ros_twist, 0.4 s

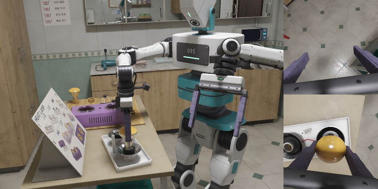R 541 8 130, 1 0 -100, 56 83 0, 78. L 490 403 269, 47 18 -86, 35 -94 0, 128. Base. Camera 1114 873 625, -57 -76 -30, -79 61 -4

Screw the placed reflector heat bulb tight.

right_twist: {linear: {x: 0.000, y: 0.001, z: -0.001}, angular: {x: 0.02, y: -0.01, z: -2.06}}
right_gripper: {position: 0.072}
left_twist: {linear: {x: 0.000, y: 0.000, z: 0.000}, angular: {x: 0.00, y: 0.00, z: 0.00}}
left_gripper: {position: 0.128}
cmd_vel: {linear: {x: 0.000, y: 0.000}, angular: {z: 0.000}}
